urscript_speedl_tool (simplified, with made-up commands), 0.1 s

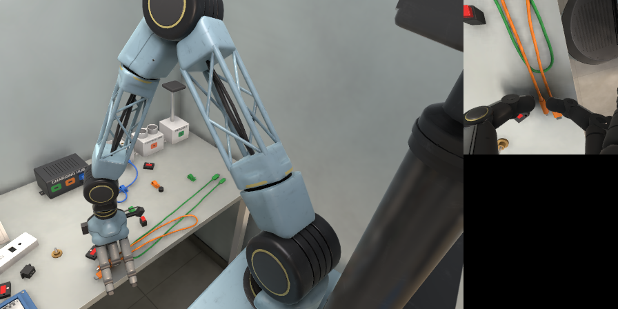R -252 845 619, 1 100 0, 48 0 -88, 16, tips 0 -21 158, 30 124 157, 0 18 160, -30 122 159. Base. Camera 879, 7 58 81, 99 -12 0

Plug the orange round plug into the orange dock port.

speedl(in_tool([-0.002, -0.010, 0.049, -0.01, 0.01, -0.08]), a=5)
rq_move(229)
set_thumb([0.000, 0.000, 0.000])
set_index([0.000, 0.000, 0.000])
set_middle([0.000, 0.000, 0.000])
set_ring([0.000, 0.000, 0.000])
set_base([0.000, 0.000, 0.00])
